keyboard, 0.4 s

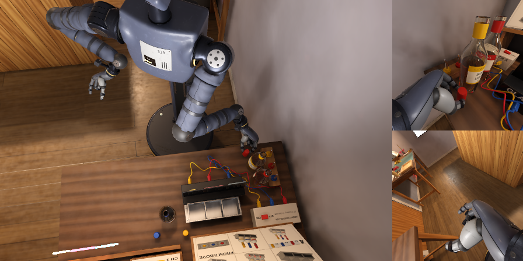R -480 1186 632, -26 57 -78, -78 35 51, 53, tips 15 0 124, 15 93 125, 6 43 74, -10 40 66, -22 39 59. L 284 1293 375, -14 79 -59, -97 0 23, 11, tips 15 -28 124, 15 -65 125, 7 -44 68, -10 -41 60, -21 -40 55. Base. Camera 1350, 2 94 35, 100 -2 0

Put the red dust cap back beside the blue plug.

R> x1 L> a44 f2 s30 e12 x11 thumb 0 -2 1 index 0 1 0 middle 0 0 -1 ring 0 -1 -1 little -1 -1 -2
